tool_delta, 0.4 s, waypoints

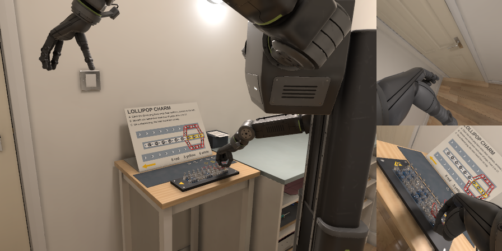R 157 422 1025, 1 100 0, -77 1 64, 0, tips 14 36 92, 16 43 93, 5 38 53, -9 36 47, -18 35 43. L -281 6 635, 0 100 0, 100 0 -8, 81, tips 13 10 103, 18 -89 104, 3 -89 105, -11 -90 102, -24 -88 86. Base. Camera 466, 0 23 97, 100 -1 0

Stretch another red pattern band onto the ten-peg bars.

R506501504500500511500t502508495i502493496m500500500r500500500l501499501 L500500500500500500500 B500500500
